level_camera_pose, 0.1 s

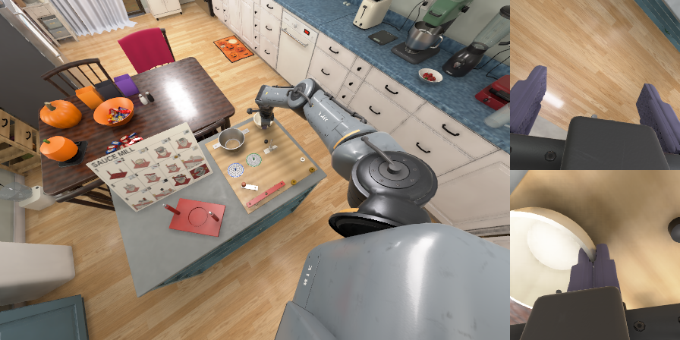R 56 799 701, -1 99 17, 4 17 -98, 5. L -369 412 -291, 0 100 0, 45 0 89, 94. Base. Head -63 63. Camera 1742, 0 89 45, 100 0 0
R514700425499599517504517402005 L408603177500600500545500589094 B500500500 E500500

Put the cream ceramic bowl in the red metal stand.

R514698425499599517504517402000 E501500
